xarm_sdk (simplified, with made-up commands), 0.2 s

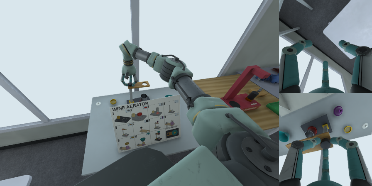R 643 -272 215, 0 0 -100, 90 44 -1, 31, tips 0 -24 146, 21 12 146, -20 12 145. L 492 502 277, 1 -1 -100, -84 55 -1, 81, tips 0 48 146, 42 -24 147, -42 -25 147. Base. Head -29 44. Camera 99 -39 688, 63 -36 -69, -49 -87 0
right.set_servo_cartesian([643.5, -271.9, 214.6, -179.7, 0.0, 116.1])
right.set_gripper_position(187)
right.move_thumb(0.0, -23.9, 145.6)
right.move_index(20.7, 11.8, 145.6)
right.move_middle(-19.8, 11.9, 145.4)
left.set_servo_cartesian([492.0, 501.5, 276.8, -179.3, 0.0, -123.4])
left.set_gripper_position(487)
left.move_thumb(0.0, 48.4, 146.3)
left.move_index(42.0, -24.4, 146.6)
left.move_middle(-42.3, -24.6, 146.7)
base.move(0.0, 0.0, 0.0)
head.move(-29.4, 43.7)

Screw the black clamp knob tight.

right.set_servo_cartesian([643.6, -272.3, 215.6, -179.8, -0.1, 148.0])
right.set_gripper_position(261)
right.move_thumb(0.0, -29.3, 146.0)
right.move_index(25.8, 14.5, 146.1)
right.move_middle(-25.7, 14.6, 145.9)
left.set_servo_cartesian([491.9, 501.5, 276.8, -179.3, 0.1, -123.3])
left.set_gripper_position(490)
left.move_thumb(0.0, 48.6, 146.3)
left.move_index(41.8, -24.2, 146.6)
left.move_middle(-42.5, -24.6, 146.7)
base.move(-0.1, 0.0, 0.0)
head.move(-29.2, 43.7)
